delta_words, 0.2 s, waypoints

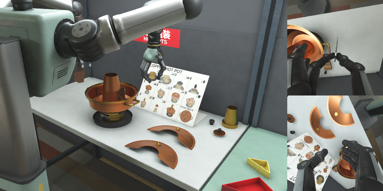R 49 424 1179, 0 100 1, -93 0 -37, 38, tips 0 -29 145, 23 27 146, 0 27 146, -23 27 147. L -367 442 1465, -3 100 -5, -65 1 76, 0, tips 0 10 144, 23 -77 145, 0 -5 146, -23 -78 145. Base. Camera 748, 0 40 92, 100 -1 0

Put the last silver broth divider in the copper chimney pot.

R right 0 close 1t500500500i500499500m500500500r500500500 L right 27 up 12 near 11 tipnear 1 cw 16 tipright 1t500486493i500500500m500522487r500500500 B500500500
